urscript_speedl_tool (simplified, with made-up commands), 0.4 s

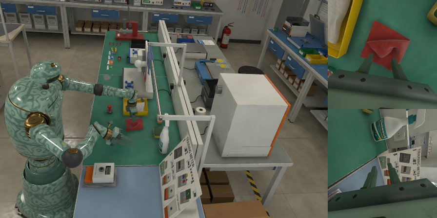R -106 1138 1215, 86 50 10, 50 -87 4, 30. L -113 1246 1590, 4 100 1, 37 -1 -93, 50. Base. Camera 2107, 6 58 81, 100 -9 0

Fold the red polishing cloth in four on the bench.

right: speedl(in_tool([0.000, 0.000, 0.000, 0.00, 0.00, 0.00]), a=5)
right: rq_move(185)
left: speedl(in_tool([0.002, 0.004, 0.020, 0.02, 0.01, -0.13]), a=5)
left: rq_move(138)
set_base([0.000, 0.000, 0.000])
